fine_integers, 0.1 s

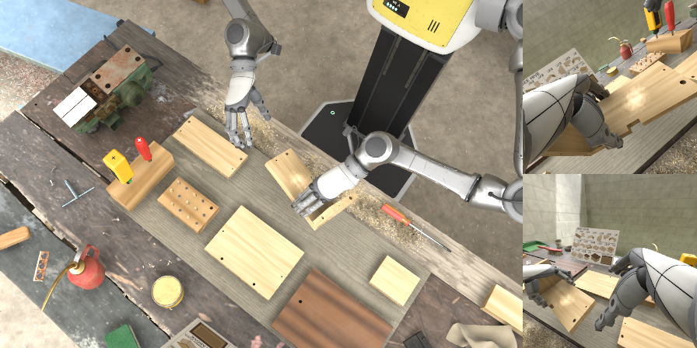R 542 -156 1029, 14 60 -79, 97 9 24, 101, tips 9 -9 133, 24 106 137, 6 111 135, -11 111 132. L 563 43 911, 20 -18 -96, -94 23 -24, 84, tips 11 -3 134, 25 -103 137, 7 -103 135, -11 -103 131. Base. Camera 999 182 2055, -33 -23 -92, -61 79 2
54203,-15613,102863,-17504,-20838,-8386,10061,896,-854,13348,2419,10558,13681,607,11096,13532,-1092,11098,13176,56260,4261,91077,-18690,24281,-4204,8394,1074,-272,13398,2458,-10320,13727,694,-10252,13503,-1137,-10267,13131,0,0,0

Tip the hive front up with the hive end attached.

54327,-15438,103232,-16760,-19319,-9086,10102,879,-878,13311,2450,11025,13510,609,11078,13534,-1093,11096,13175,56531,3928,92969,-17116,24869,-6129,6875,1274,-5172,12598,2350,-8238,13926,662,-8435,13330,-1142,-9301,13194,-1,-3,-3
